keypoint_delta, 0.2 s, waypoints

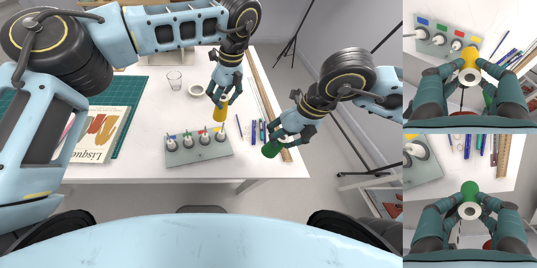R 245 362 210, 0 100 0, 100 0 -9, 19, tips 19 -17 130, 19 17 130, -19 17 130, -19 -18 130. L 71 320 339, -1 100 0, 87 1 49, 17, tips 19 17 130, 19 -16 130, -19 -19 130, -19 17 131. Base. Head 0 57. Camera 558, 0 84 54, 100 0 0

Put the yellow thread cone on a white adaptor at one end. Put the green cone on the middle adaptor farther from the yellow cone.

R500499499514501499485501502t500507498i500487495m501486495r500516493 L500499499487500493512501507t500493498i500512496m500514495r500486495 B504484503
